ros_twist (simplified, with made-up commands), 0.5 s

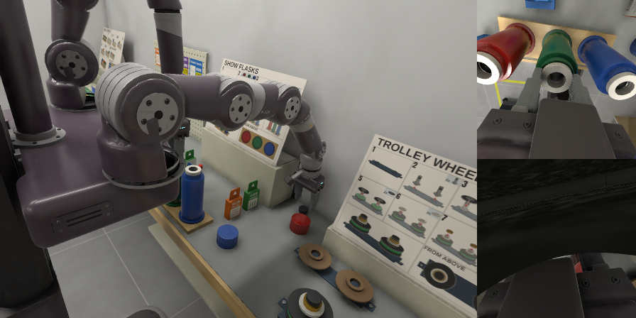R 642 -192 60, 20 0 -98, -1 -100 0, 56. L 289 115 201, 0 0 -100, -4 -100 0, 43. Base. Camera -94 -564 598, 63 63 -46, 74 -66 10

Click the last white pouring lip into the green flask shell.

right_twist: {linear: {x: 0.000, y: -0.005, z: -0.054}, angular: {x: 0.00, y: 0.00, z: 0.00}}
right_gripper: {position: 0.056}
left_twist: {linear: {x: 0.000, y: -0.002, z: -0.016}, angular: {x: 0.01, y: 0.00, z: 0.00}}
left_gripper: {position: 0.034}
cmd_vel: {linear: {x: 0.000, y: 0.000}, angular: {z: 0.000}}
